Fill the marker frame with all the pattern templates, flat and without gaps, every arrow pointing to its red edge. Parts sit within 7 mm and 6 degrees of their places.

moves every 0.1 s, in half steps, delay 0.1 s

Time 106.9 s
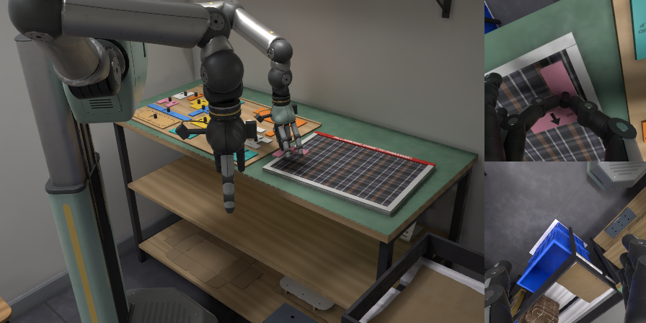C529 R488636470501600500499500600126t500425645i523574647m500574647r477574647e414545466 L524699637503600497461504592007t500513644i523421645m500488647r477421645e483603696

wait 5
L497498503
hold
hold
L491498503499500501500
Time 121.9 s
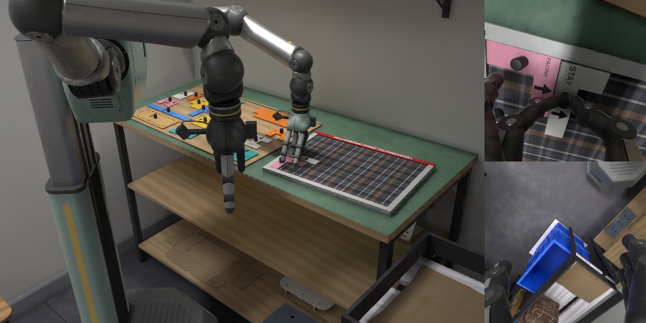C529 R488636470501600500499500600126t500425645i523574647m500574647r477574647e414545466 L538709643496600495549506587007t500512644i523422645m500487646r477416643e487606687

L496502501
L497502503t500481491m500533481
hold
L499500501
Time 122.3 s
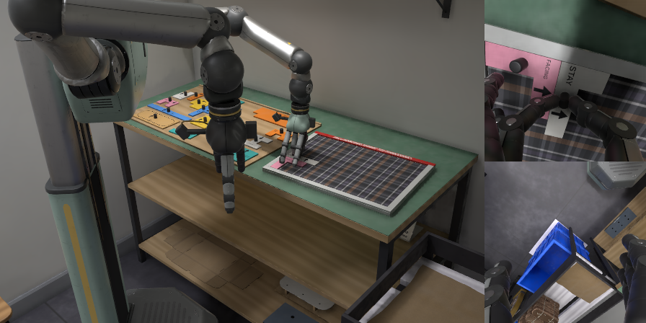C529 R488636470501600500499500600126t500425645i523574647m500574647r477574647e414545466 L538710643496600495549506587007t500512644i523422645m500487646r477416643e487607688

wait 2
Lt500485493m500526486r500496497
Lt500495498m500509496r500499499
Lt500501500m500500501r500499500
Lm500499500
Lt500501500
Lt500501500m500500499
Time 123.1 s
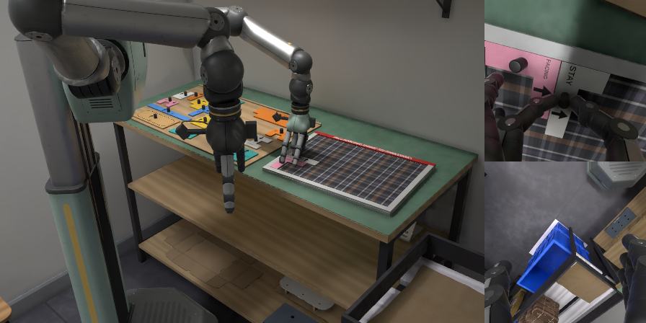C529 R488636470501600500499500600126t500425645i523574647m500574647r477574647e414545466 L538710643496600495549506587011t500514644i523422645m500485647r477417644e487607688

Lt500504500i500495498m500498500r500496498
Lt500508500i500489495m500494500r500492495
Li500486492m500494500r500491494
Li500486492m500496500r500488491
L497494503i500487491r500491493
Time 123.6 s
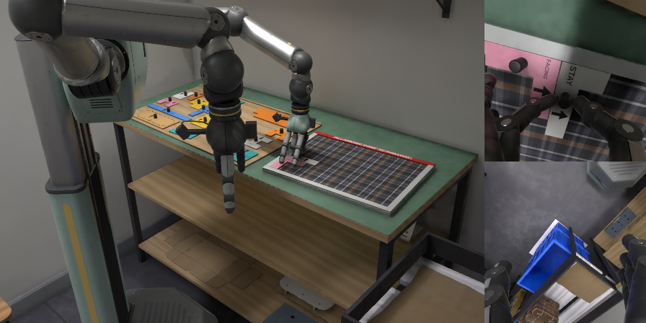C529 R488636470501600500499500600126t500425645i523574647m500574647r477574647e414545466 L538710643496600495549506587021t500520644i523413641m500481646r477410639e487607687

L497472503i500489492r500495496e501478501
L496450501501502499500r500496497
L486454505501508499500r500496497
L469474511500518500500t500500501i500497498
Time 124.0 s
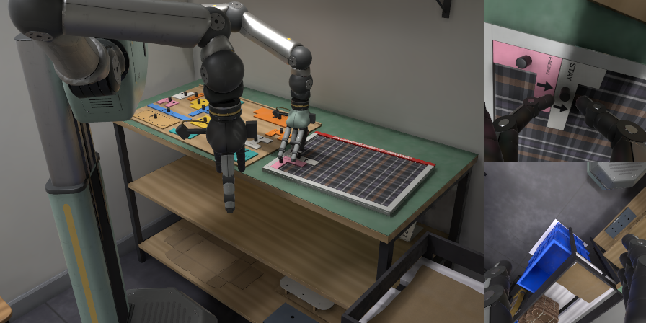C529 R488636470501600500499500600126t500425645i523574647m500574647r477574647e414545466 L538704643497600495549506587025t500522644i523400632m500479646r477404635e487603689

L444488517500534500500r500496496
L422496522501550499500
L402500527503562497500r500496496
L386498531503570497500r500498498
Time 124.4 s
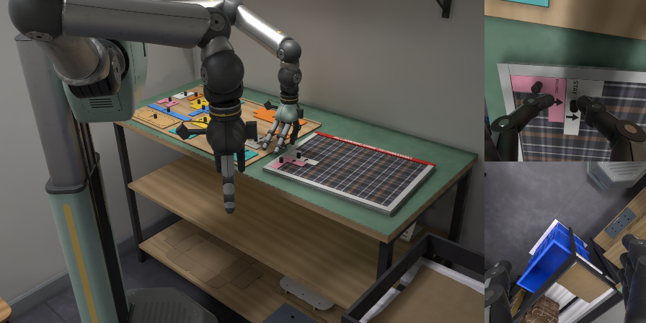C529 R488636470500600500499500600126t500425645i523574647m500574647r477574647e414545466 L527701646497600497569504572026t500522645i523398630m500479646r477401633e483599697

L382498533501574499500
L386500531500574497500e459486556
L397500529500564497500r500498498
L413500522501554499500
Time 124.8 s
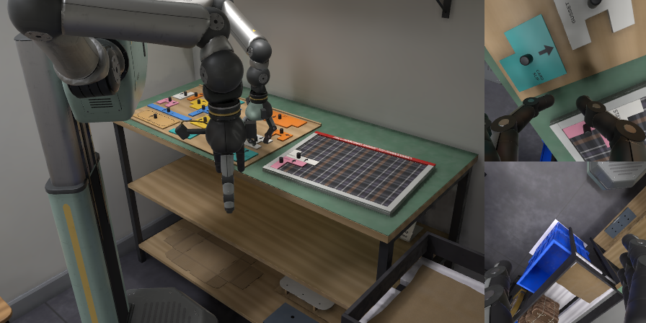C529 R488636470501600500499500600126t500425645i523574647m500574647r477574647e414545466 L502701653499600500597501525025t500522645i523398629m500479646r477403634e473597711

L436510517500540500500
L460518510500524500500
L480514508500512500500
hold
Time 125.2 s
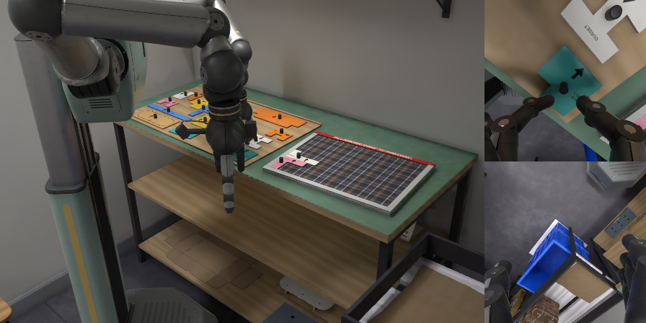C529 R488636470501600500499500600126t500425645i523574647m500574647r477574647e414545466 L488703657500600501600500494025t500522645i523398629m500479646r477404635e467597718

hold
hold
hold
L501508499
L504520496
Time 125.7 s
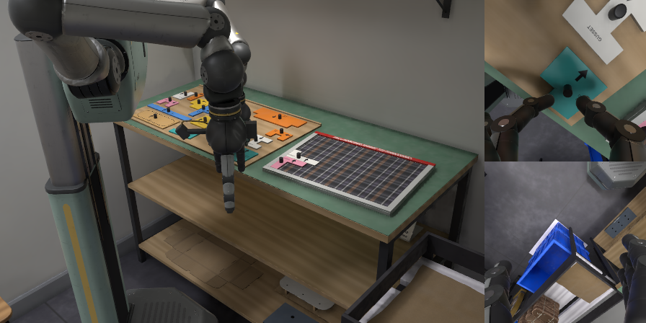C529 R488636470501600500499500600126t500425645i523574647m500574647r477574647e414545466 L488704657500600501600500492025t500522645i523398629m500479646r477404635e467598718

L503526497
L500526500
L499520501
L497512500
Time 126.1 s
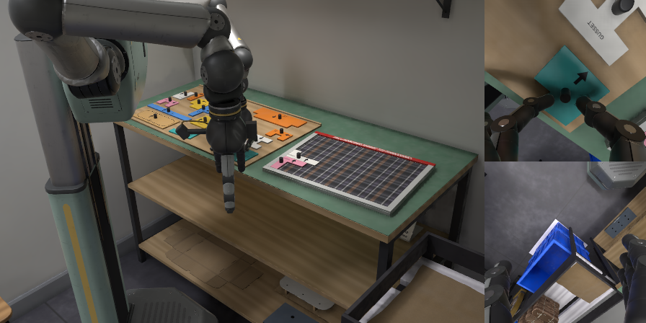C529 R488636470501600500499500600126t500425645i523574647m500574647r477574647e414545466 L488709656500600501600500492025t500522645i523398629m500479646r477404635e468601716

L497506500
hold
hold
Lt500498500m500501500r500493494
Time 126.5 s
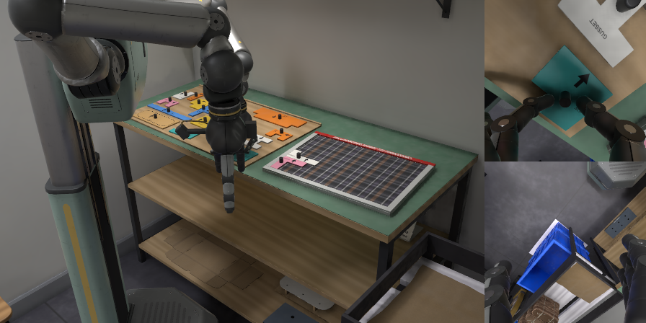C529 R488636470501600500499500600126t500425645i523574647m500574647r477574647e414545466 L488711656500600501600500492025t500522645i523398629m500479646r477404635e468602716

Lt500494500m500505500
hold
Lt500494500m500505500
Lt500494500m500505500
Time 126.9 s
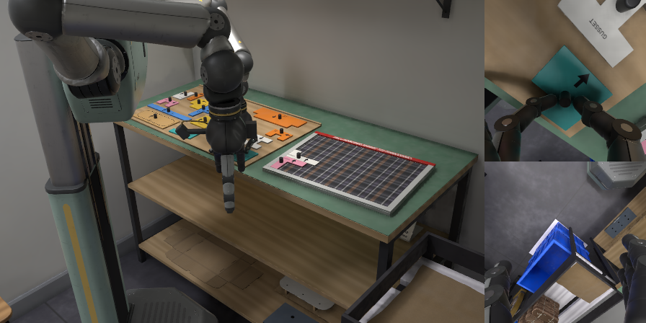C529 R488636470501600500499500600126t500425645i523574647m500574647r477574647e414545466 L488711656500600501600500492017t500518645i523398629m500483646r477400631e468602716

Lt500494500m500505500
Lt500494500m500505500
Lt500495498m500506498
Lt500488494i500505504m500519491r500501501
Lt500480489i500506505m500531482r500504504
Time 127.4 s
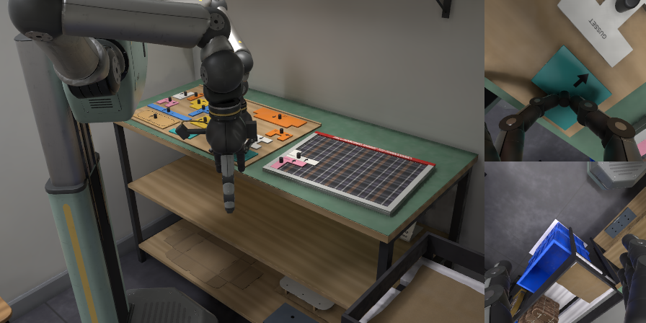C529 R488636470501600500499500600126t500425645i523574647m500574647r477574647e414545466 L489711656500600501600500492010t500513646i523398629m500486647r477399631e468602716

L497498503t500478488i500506505m500533480r500507506
L499490501t500478488i500506505m500533480r500508506
L499482501t500479489i500506505m500533481r500506505
L499468501i500507505r500506504
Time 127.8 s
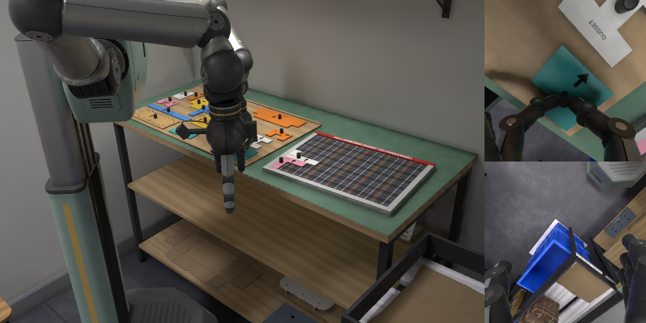C529 R488636470501600500499500600126t500425645i523574647m500574647r477574647e414545466 L488710656500600501600500492007t500512644i523405635m500487646r477406637e468602716

L497458500i500507504r500506504
L499456501i500507504
L497464500i500507504r500505503e501476501
L499478501i500507504
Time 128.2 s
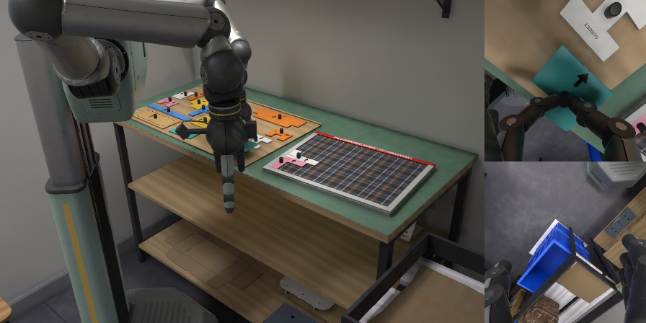C529 R488636470501600500499500600126t500425645i523574647m500574647r477574647e414545466 L488701656500600501600500492007t500512644i523413640m500487646r477412641e467598718

Li500507504
L499498501r500502501
hold
L501498501
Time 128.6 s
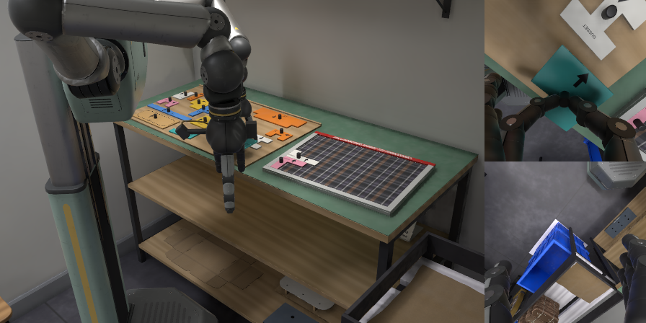C529 R488636470501600500499500600126t500425645i523574647m500574647r477574647e414545466 L488700656500600501600500492007t500512644i523420645m500487646r477415642e467595718

L511492500r500502501
L524486499
L548490498501498501500
L571496499r500502501
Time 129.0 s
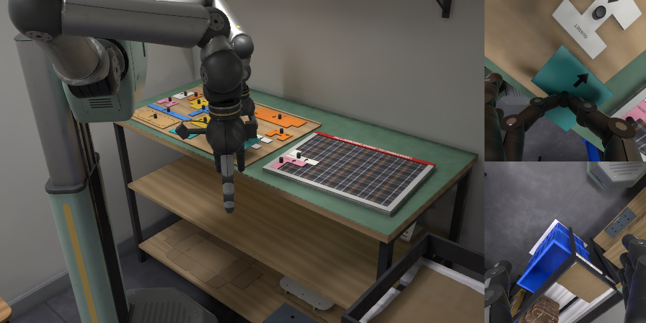C529 R488636470501600500499500600126t500425645i523574647m500574647r477574647e414545466 L492698656500600501600500492007t500512644i523421645m500487646r477417643e467595717

L592498498500496503500
L603498498e539494454
L609498498500496500500e542494449
L609498498500496500500e544498442
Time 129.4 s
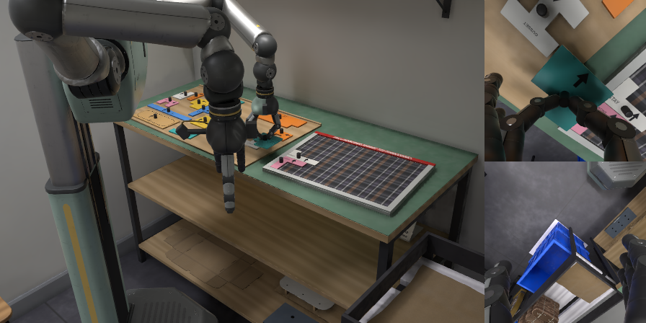C529 R488636470501600500499500600126t500425645i523574647m500574647r477574647e414545466 L513698656498600501600502495007t500512644i523421645m500487646r477418644e475594709

L602498497500496500500
L593498497500496500500
L581500500
L569498500501498499500
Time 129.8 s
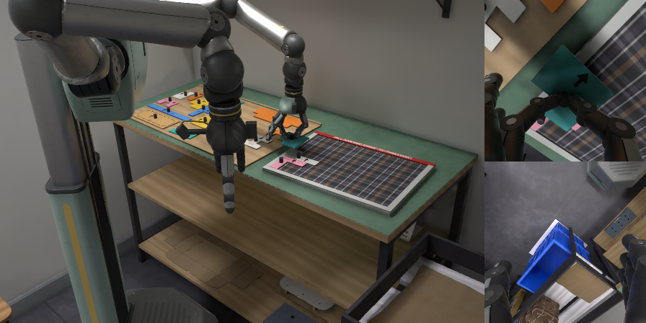C529 R488636470501600500499500600126t500425645i523574647m500574647r477574647e414545466 L535698654496600500600504498007t500512644i523421645m500487646r477419644e484594696

L557498501
L541502502500498500500
L527512502
L514520500
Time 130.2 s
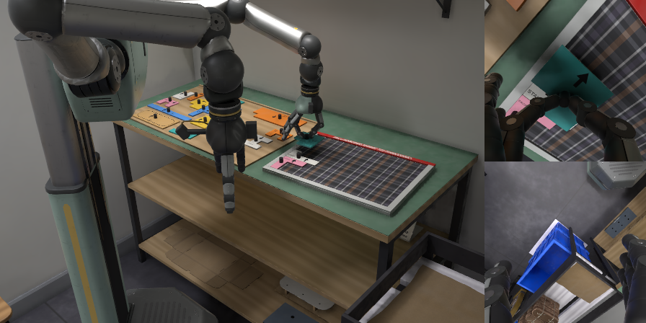C529 R488636470501600500499500600126t500425645i523574647m500574647r477574647e414545466 L547699654495600500600505500007t500512644i523421645m500487646r477419644e489596685

L506524503
L500526503
L497526503
L497522503
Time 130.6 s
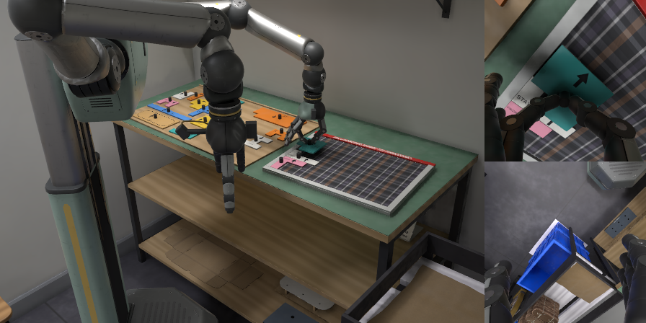C529 R488636470501600500499500600126t500425645i523574647m500574647r477574647e414545466 L548704654495600500600505500007t500512644i523421645m500487646r477419644e490600681

L497512500
hold
L499498501
hold
hold
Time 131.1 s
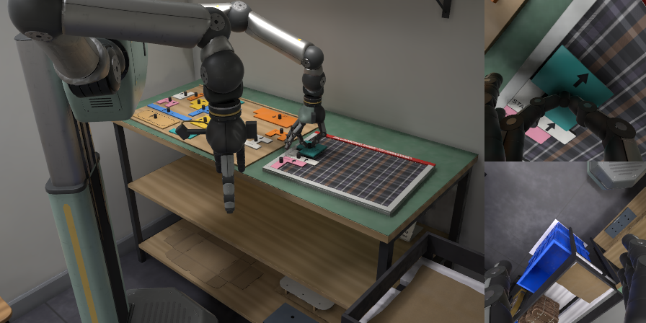C529 R488636470501600500499500600126t500425645i523574647m500574647r477574647e414545466 L548707654495600500600505500007t500512644i523421645m500487646r477419644e490602680

L496500501
L494500500
L494500500500502500500m500534480r500501500
L496500501
L497502500
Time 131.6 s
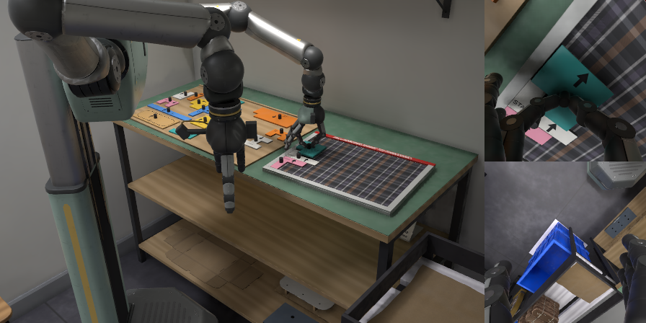C529 R488636470501600500499500600126t500425645i523574647m500574647r477574647e414545466 L548707654495600500600505499007t500512644i523421645m500487646r477419644e490602681

L497504500r500503501
L497506503
L497506503
L496504501
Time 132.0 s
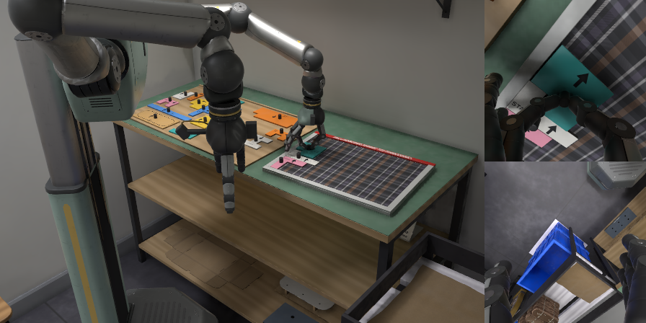C529 R488636470501600500499500600126t500425645i523574647m500574647r477574647e414545466 L548709654495600500600505499007t500512644i523421645m500487646r477422645e490603680

L493502501
L493502501
L496502501
hold
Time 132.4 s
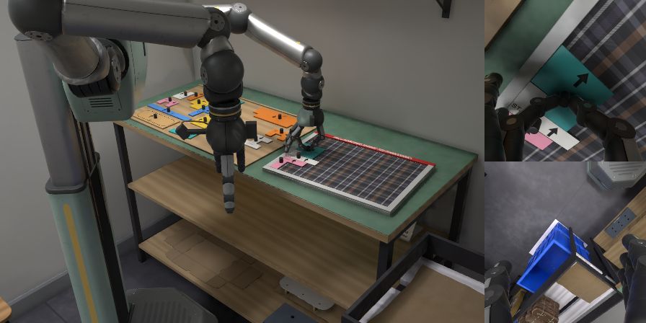C529 R488636470501600500499500600126t500425645i523574647m500574647r477574647e414545466 L547710654495600501600505499007t500512644i523421645m500487646r477422645e490603680

hold
Lt500484493m500527486
Lt500495498m500510496
Lt500501500m500500501
Lm500499500
Lt500501500
Lm500500499
Lt500503499m500498499
Lt500508500i500492496m500494500r500492496
Lt500509500i500486492m500493500r500484491
Lt500506500i500486492m500496500r500483491
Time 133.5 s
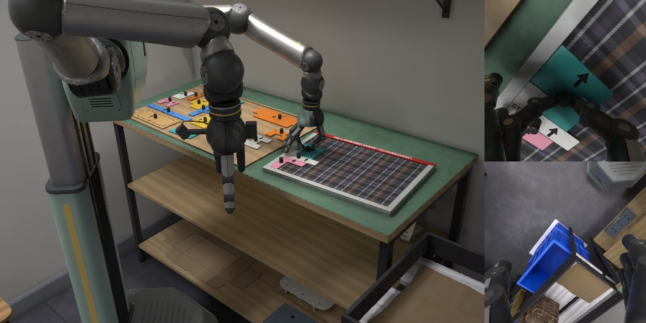C529 R488636470501600500499500600126t500425645i523574647m500574647r477574647e414545466 L547710654495600500600505499016t500516644i523420644m500483646r477421645e490603680

Lt500503500i500489492m500499500r500484490
Li500491493r500489492
L497494503i500493494
L497472503i500493494r500496497
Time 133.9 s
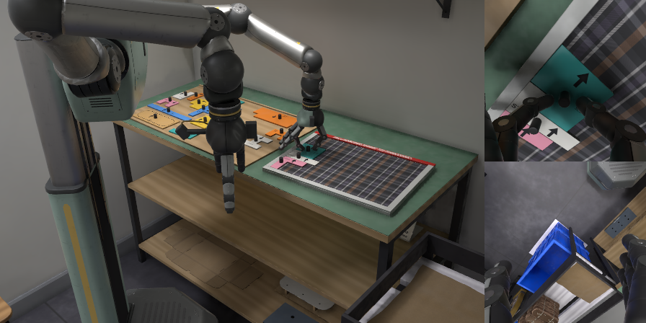C529 R488636470501600500499500600126t500425645i523574647m500574647r477574647e414545466 L547710654495600500600505499025t500522645i523405635m500479646r477401633e490603680

L496450504500498500500
L490454512500490500500
L477474528500478500500r500498498
L461490549500460500500
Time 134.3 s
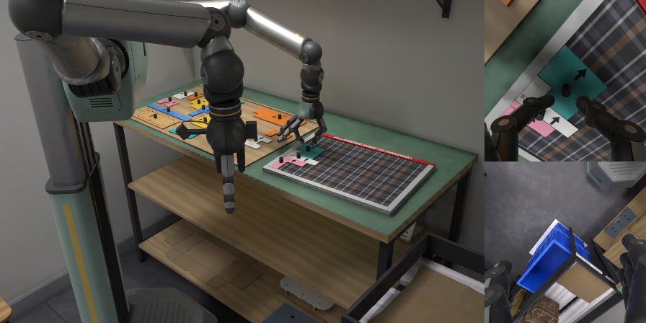C529 R488636470501600500499500600126t500425645i523574647m500574647r477574647e414545466 L546702655495600501600505502025t500522645i523398630m500479646r477399631e489599684

L446496571500444500500
L433500589497428500500e447502601
L426498599499418499500
L421498603500414500500
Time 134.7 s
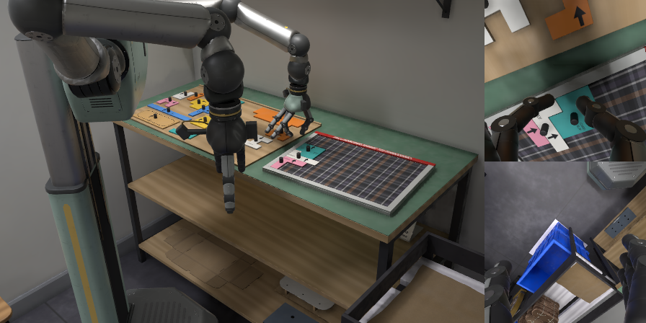C529 R488636470500600500499500600126t500425645i523574647m500574647r477574647e414545466 L536701669496600499591504542025t500522645i523398629m500479646r477399631e480598703

L418498603499412501500
L420500601500414500500
L421500603500414500500
L423500601500414500500
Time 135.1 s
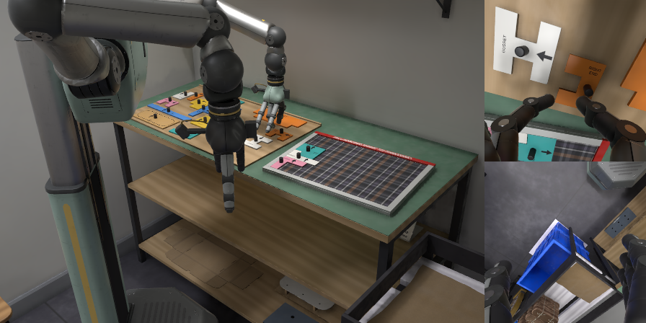C529 R488636471501600500499500600126t500425645i523574647m500574647r477574647e414545466 L519701692498600497546503589025t500522645i523398629m500479646r477399631e459600724

L421498606500412500500
L421498603500414500500
L421498603500412503500
L421500603500414503500
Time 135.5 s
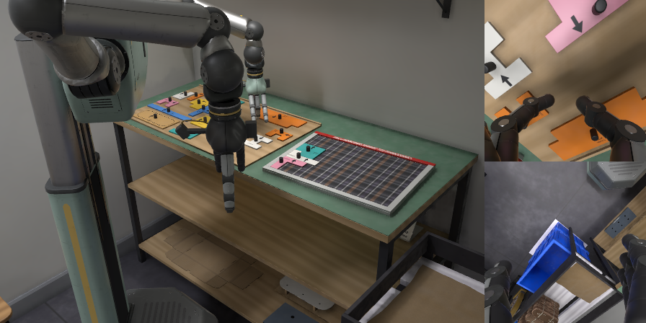C529 R488636471501600500499500600126t500425645i523574647m500574647r477574647e414545466 L502701714501600497482503598025t500522645i523398629m500479646r477399631e437601736

L423500604500414500500
L423498601500414500500
L423498601501414501500
L423500601501414501500
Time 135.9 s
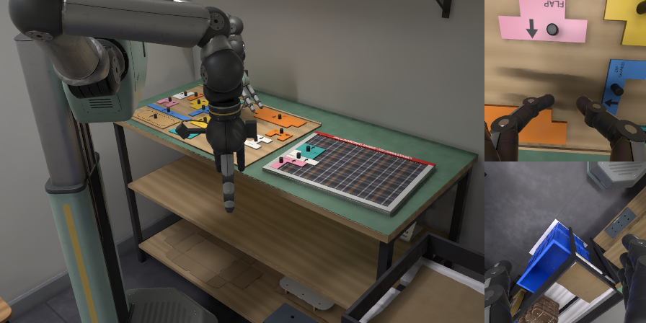C529 R488636471501600500499500600126t500425645i523574647m500574647r477574647e414545466 L484701737501600498425503566025t500522645i523398629m500479646r477399631e416599741

L424500600501416501500
Re503500500 L423498601501414501500e449500499
L421498603500414500500
L423498601500416500500
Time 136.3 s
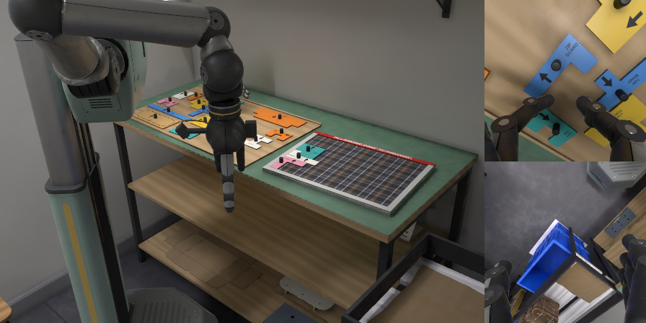C529 R488636471501600500499500600126t500425645i523574647m500574647r477574647e414545466 L467701760501600500400501505025t500522645i523398629m500479646r477399631e403598741

L420500604500414503500
L424498603501414501500
L423498601501416501500
L429500590500426500500
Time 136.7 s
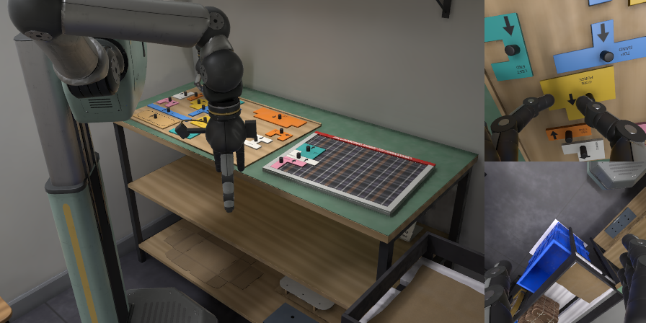C529 R488636471501600500499500600126t500425645i523574647m500574647r477574647e414545466 L450701783501600500418500443025t500522645i523398629m500479646r477399631e398598741

L442502575500438500500
L458510554501454501500
L474516533501470501500
L488510514
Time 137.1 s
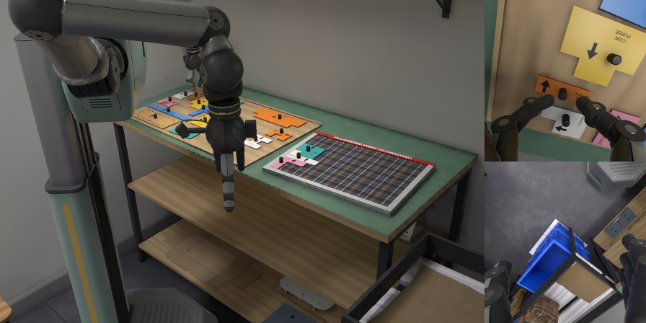C529 R488635471501600500499500600126t500425645i523574647m500574647r477574647e414545466 L438702799500600499454499411025t500522645i523398629m500479646r477399631e404599741

L494502503
L497498497501500499500
hold
hold
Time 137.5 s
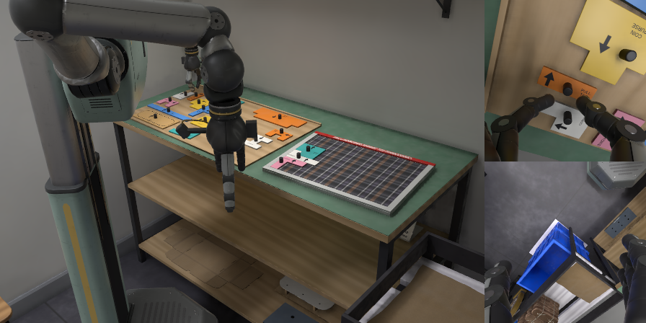C529 R488636471501600500499500600126t500425645i523574647m500574647r477574647e414545466 L436704801500600500459500409025t500522645i523398629m500479646r477399631e405599741

hold
hold
L500498497
hold
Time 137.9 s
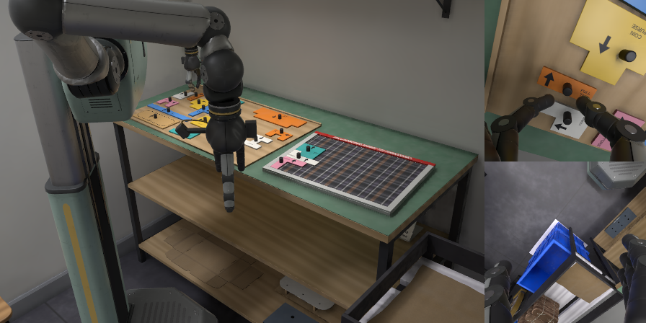C529 R488636471501600500499500600126t500425645i523574647m500574647r477574647e414545466 L436704801500600500459500409025t500522645i523398629m500479646r477399631e405599741

L499496496
hold
hold
hold
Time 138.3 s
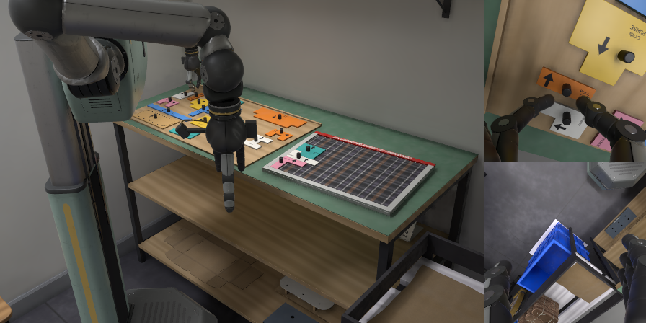C529 R488636471501600500499500600126t500425645i523574647m500574647r477574647e414545466 L436704801500600500459500409025t500522645i523398629m500479646r477399631e405599741

L500506497
L499514496
L499522496
L497524497
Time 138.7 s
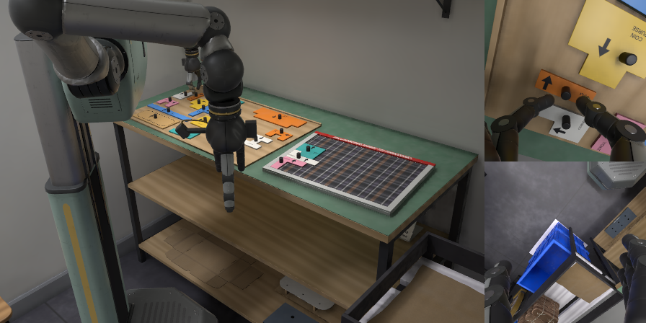C529 R488636471501600500499500600126t500425645i523574647m500574647r477574647e414545466 L437706801500600500459500409025t500522645i523398629m500479646r477399631e405600741

L497520497
L499512499
L499504499
hold
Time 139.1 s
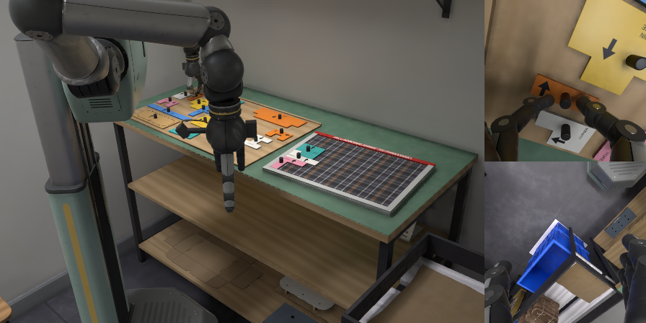C529 R488636471501600500499500600126t500425645i523574647m500574647r477574647e414545466 L437711800500600500459500409025t500522645i523398629m500479646r477399631e407600741

hold
Lt500497500m500503500r500498498
Lt500496500m500504500
Lt500496500m500504500
Lt500496500m500505500
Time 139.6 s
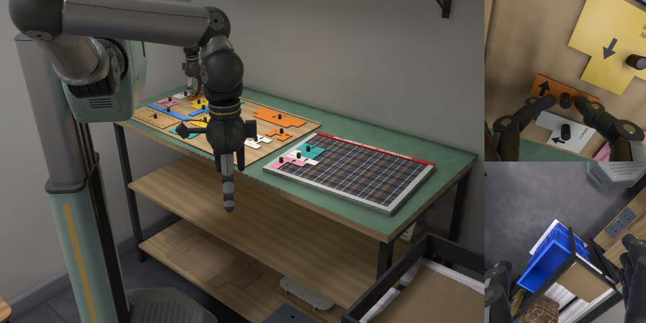C529 R488636471501600500499500600126t500425645i523574647m500574647r477574647e414545466 L437711800500600500459500409020t500520645i523398629m500482646r477400631e407600741

Lt500496500m500504500
Lt500496500m500505500
Lt500496500m500505500
Lt500498500m500505500
Lt500493497i500502502m500512495r500499499
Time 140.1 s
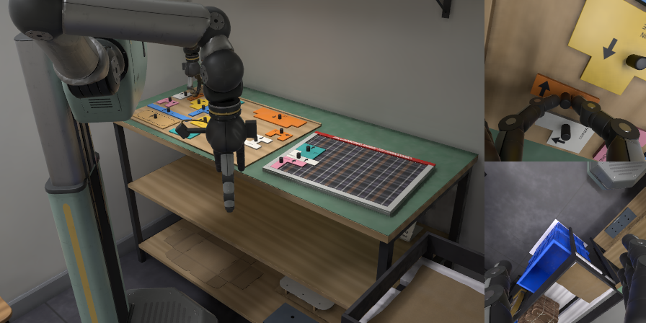C529 R488636471501600500499500600126t500425645i523574647m500574647r477574647e414545466 L437711800500600500459500409011t500516645i523398629m500487647r477400631e407600741

Lt500485493i500505504m500523487r500502501
Lt500478489i500506505m500532480r500505504
Li500506505r500506505
L497494497t500478489i500506505r500505503
